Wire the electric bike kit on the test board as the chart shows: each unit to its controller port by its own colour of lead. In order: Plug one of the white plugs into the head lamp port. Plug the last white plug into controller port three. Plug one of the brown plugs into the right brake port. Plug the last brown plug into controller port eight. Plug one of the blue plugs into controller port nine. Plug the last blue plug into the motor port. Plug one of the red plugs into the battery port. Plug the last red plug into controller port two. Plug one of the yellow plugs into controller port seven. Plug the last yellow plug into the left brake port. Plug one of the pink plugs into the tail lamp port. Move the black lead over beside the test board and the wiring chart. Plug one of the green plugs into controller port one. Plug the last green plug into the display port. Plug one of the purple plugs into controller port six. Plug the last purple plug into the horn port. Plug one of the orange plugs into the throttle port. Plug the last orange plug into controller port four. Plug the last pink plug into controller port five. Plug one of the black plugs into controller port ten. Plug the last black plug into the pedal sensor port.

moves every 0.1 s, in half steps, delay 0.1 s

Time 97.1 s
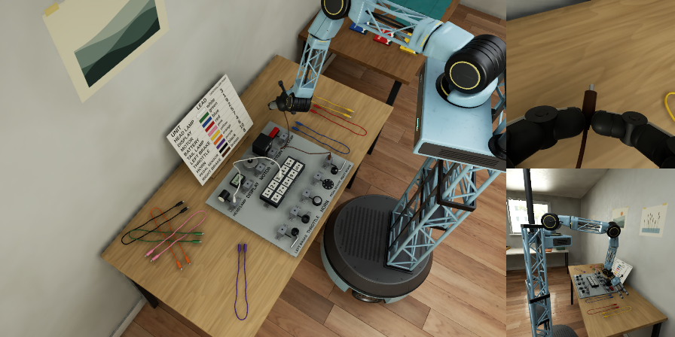C558 R535891597478571566589487543005t500483659i530604673m500511660r470609669e578732572

hold
R501482489495496497500
R502458479488490496500
R502432465481484493500
R504416454474480489500e522382518
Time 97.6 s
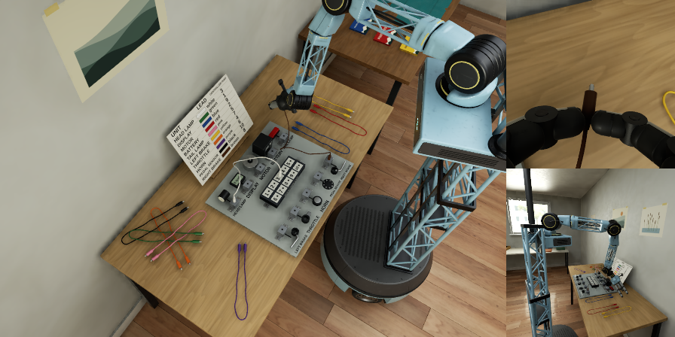C558 R535887594477574563587487547005t500483659i530604673m500511660r470607671e579726573

R503402447472478485500e556380540
R506394442471474482500e584390555
R504394445471474482500e590400552
R501402446471476482500e580412537
R498414447473476482500e555418515
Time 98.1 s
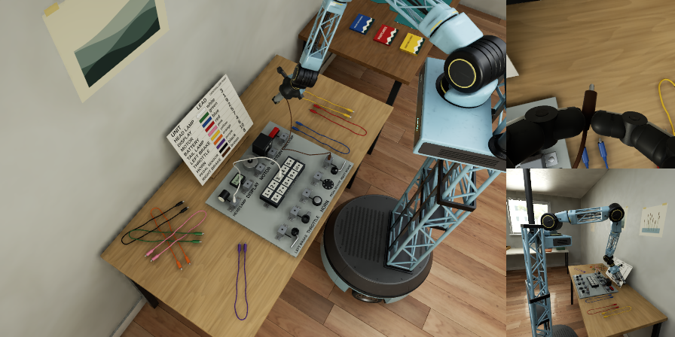C558 R536862580477589539574490566005t500483659i530604673m500511660r470607671e594697583

R499430445476476481500e516418483
R500442444478478482500
R498448438480480483500
R500464423482478479500t500517488i500504497m500476485r500501499e474452459
R502480406479476475500e476488476
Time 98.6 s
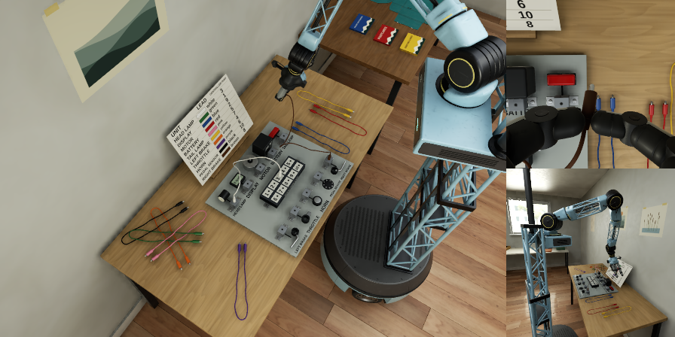C558 R536844565486598516558495581005t500483659i530604673m500510660r470607671e598676579

R503492391478472473500e476518490
R502498379477470470500e475542500
R502504370479468467500e462560496
R502508366481466463500e447572486
R502524370482464461500
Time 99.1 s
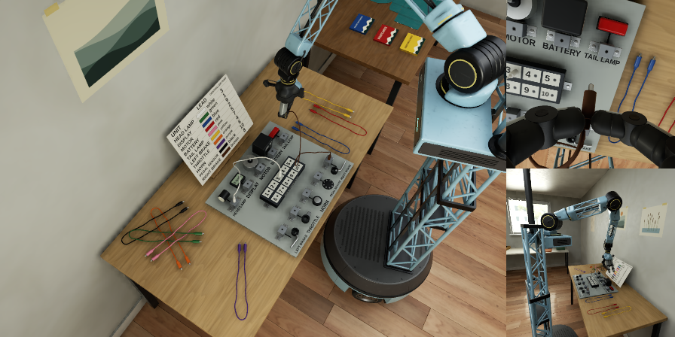C558 R537842532512599497532499595004t500483659i530602674m500510661r470603673e587684574

R499546380484462458500
R499566394486462457500
R500576405490462459500
R502580415494464461500
R501582421497466462500
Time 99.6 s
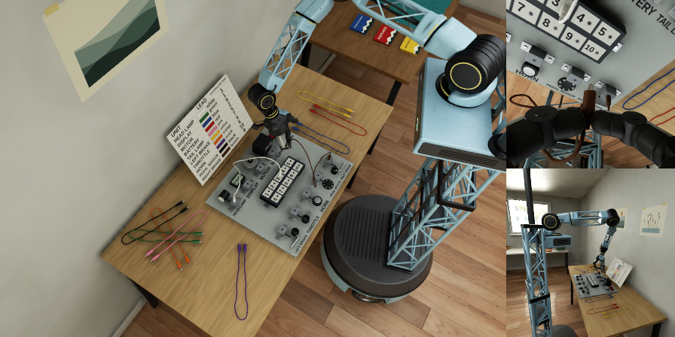C558 R538854506546589495502505600004t500483659i530602674m500510661r470603673e568710561

R500584426501466464500
R500590439501472471500
R501598460502482483500
R503588481502490492500
R502566496t500518488m500474482
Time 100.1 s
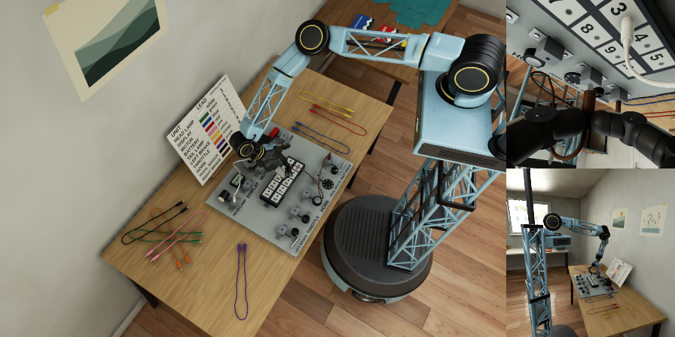C558 R538878489570571509478510597004t500483659i530602674m500510661r470603673e553744532

R499538502
hold
R500502500
hold
hold
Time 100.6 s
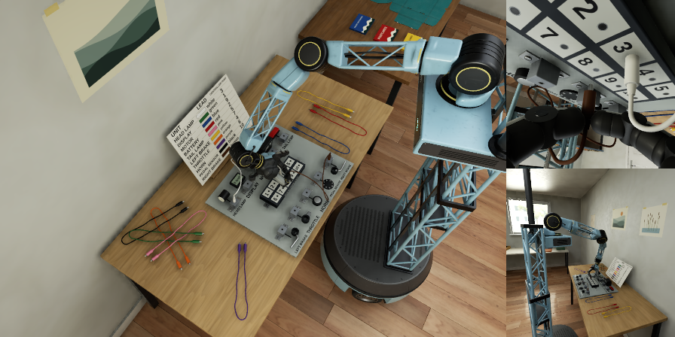C558 R539887488570570511476509597004t500483659i530602674m500510661r470603673e553753527

R499506502501500498500
R501516503504500497500
R503522504504500497500
R502520501502498496500
R501514503
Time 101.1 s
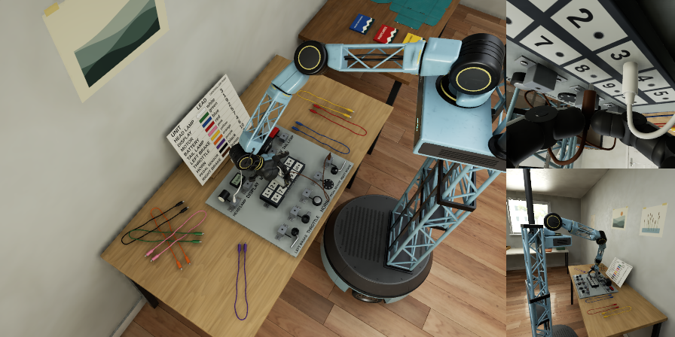C558 R539890489571569512476508597004t500483659i530602674m500510661r470603673e553756525

R502512501
R500514500502500501500
R500518500
R500520500
R500524500
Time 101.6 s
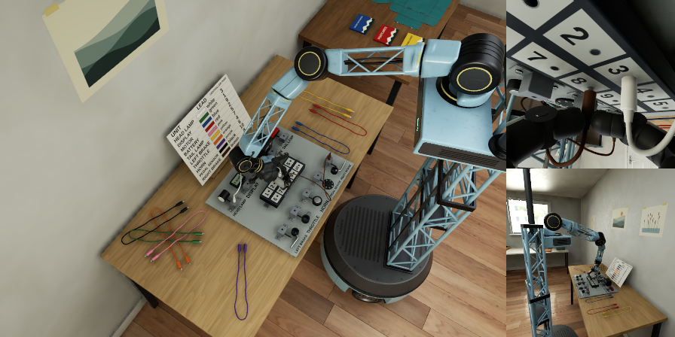C558 R539893489572569513476507597004t500483659i530602674m500510660r470603673e553759522

R502522501
hold
hold
hold
Rt500519488i500506497r500506496
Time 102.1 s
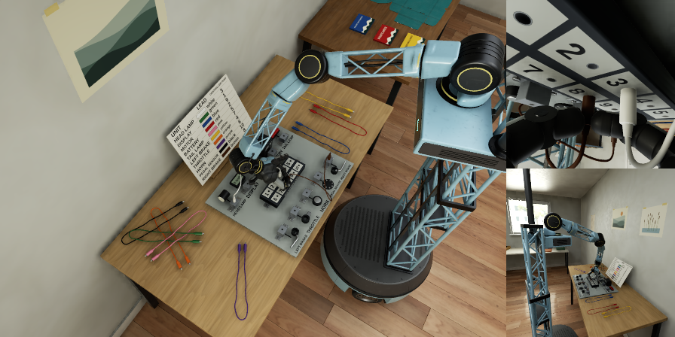C558 R539896489572569513476507597005t500482659i530602674m500510660r470603673e553761522

Rt500516490i500510494m500478486r500509494
Rt500506495i500508495m500492493
Rt500496499i500511492m500507499r500514490
Rt500493499i500515488m500512500r500519485
Rt500492499m500514501r500515487
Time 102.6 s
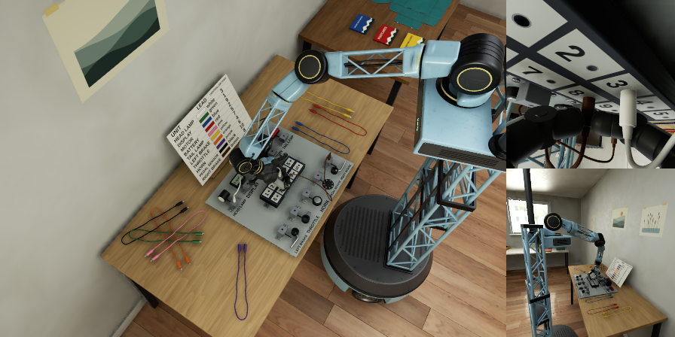C558 R539896489572569513476507597005t500482658i530612668m500511659r470610669e553762521

Rt500495500i500510491r500508493
R500500500i500504496m500503501r500503497
Ri500502498
R494492499i500504496
R486478497m500499500
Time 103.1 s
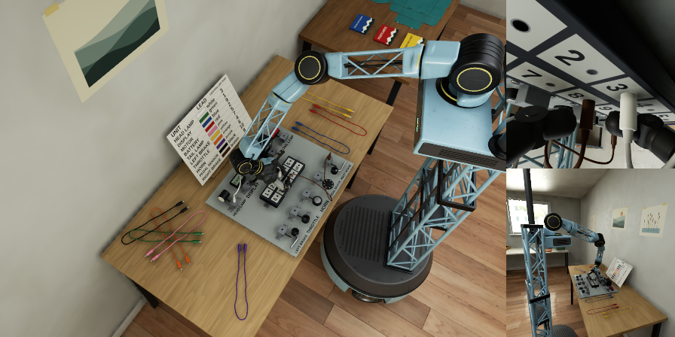C558 R539897489572569513476507597025t500475658i530621660m500523660r470625657e553762521

R477454497496502503500t500501500
R470430498489502508500m500498499e493432539
R475416505480504517500
R490416511473508522500
R501418516469510524500e541404625
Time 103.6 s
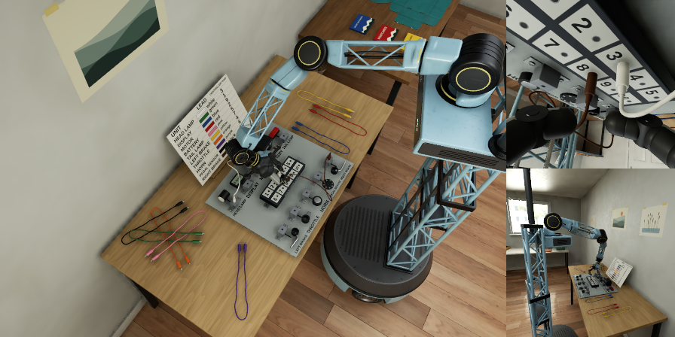C558 R533883488567574507477513596023t500476658i530622660m500522660r470625657e553749530

R505418516467512528500e547392617
R507416517464514531500e555382610
R509414518461516532500
R514414525463522532500
R518418534464526535500e588382591
